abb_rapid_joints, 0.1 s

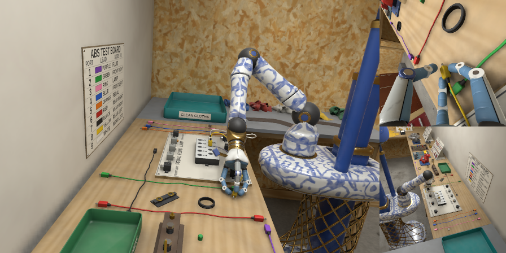R joints 23 49 53 133 101 10 5, 367 317 22, 2 75 -66, -2 -66 -75, 26, tips 0 -21 146, 19 10 146, -18 10 147. Torso joints 520. Base. Camera 524 1164 516, 2 -95 -31, -100 -5 8
MoveAbsJ [23.3,49.0,53.0,132.7,100.7,9.5,4.8], vmax, fine, tool0;
g_MoveTo 25.9;
Set_thumb [0.0,-20.9,146.3];
Set_index [18.5,10.5,146.3];
Set_middle [-18.1,10.1,146.5];
Set_torso [520.4];
Set_base [0.0,0.0,0.0];

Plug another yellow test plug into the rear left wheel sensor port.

g_MoveTo 17.5;
Set_thumb [0.0,-16.9,146.3];
Set_index [14.5,8.5,146.3];
Set_middle [-14.1,8.1,146.5];
Set_base [0.0,0.1,0.0];
